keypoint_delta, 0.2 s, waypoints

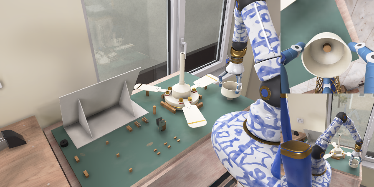R 472 624 1040, 0 100 0, 91 0 -41, 101, tips 0 -59 147, 50 28 147, -51 28 147. Base. Camera 733, -4 52 85, 100 8 0

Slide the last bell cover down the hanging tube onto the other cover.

R500498500514500494486500506t500511500i483491499m516492500 B500500500
